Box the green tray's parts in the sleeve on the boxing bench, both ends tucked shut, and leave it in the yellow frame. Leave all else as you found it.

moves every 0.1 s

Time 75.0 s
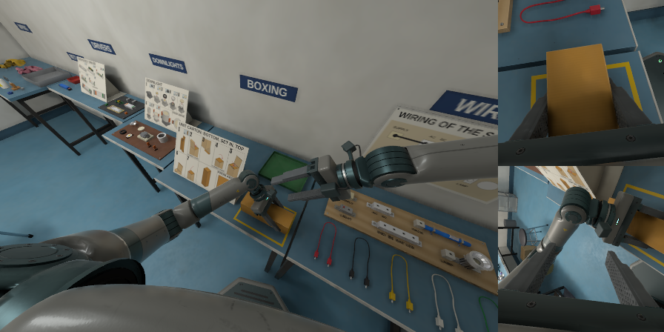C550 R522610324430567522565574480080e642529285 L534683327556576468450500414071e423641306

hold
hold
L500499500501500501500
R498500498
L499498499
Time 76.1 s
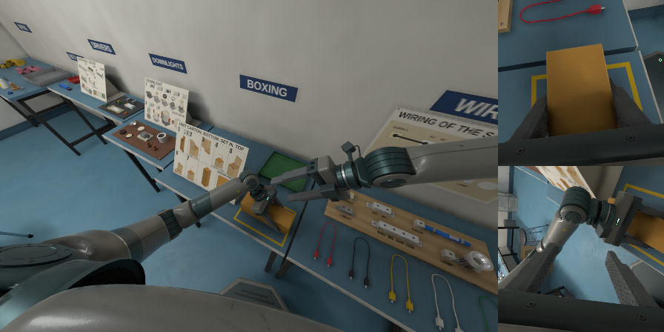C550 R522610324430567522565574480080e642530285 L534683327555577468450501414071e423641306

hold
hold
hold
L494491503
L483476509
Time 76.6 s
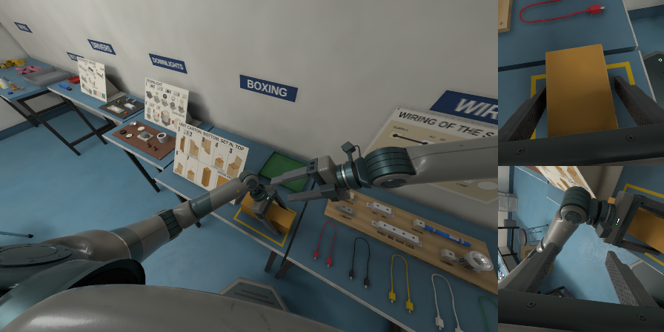C550 R522610324430567522565574480080e642530285 L534682327555577468450500414104e423640306

L474463515
L469456517
L470454515e481484517
L472452514e484483517
L476452512
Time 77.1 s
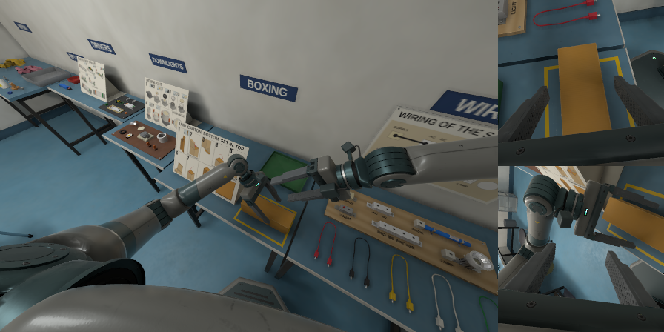C550 R522610324430567522565574480080e642530285 L523665334555577469450501413104e414634313

L479451511
L484460508
L490475504
hold
hold
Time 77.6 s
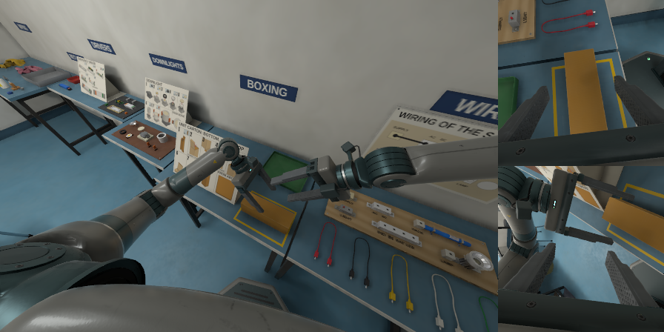C550 R522610324430567522565574480080e642530285 L516651337555577469450501413104e410628318

hold
hold
hold
hold
hold
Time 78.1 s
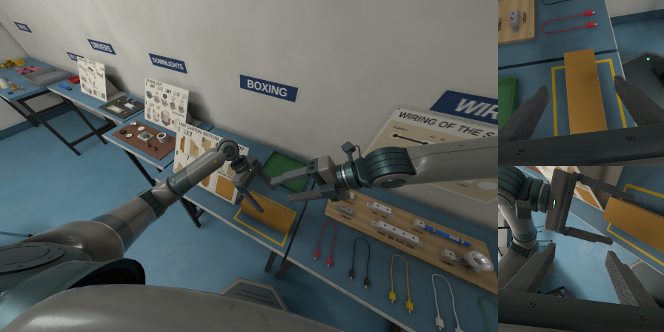C550 R522610324430567522565574480080e642530285 L516650338555577468450500414104e410628318

hold
hold
hold
hold
hold
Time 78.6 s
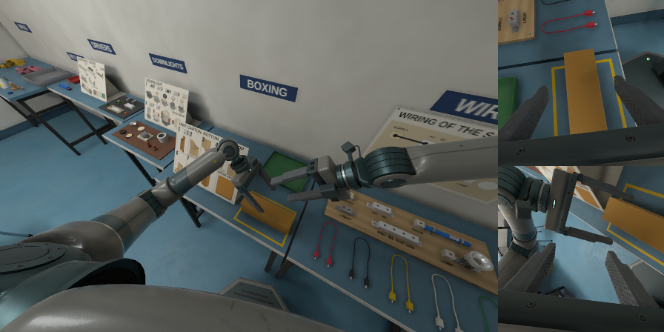C550 R522610324430567522565574480080e642530285 L516650338555577468450500414104e410628318

done
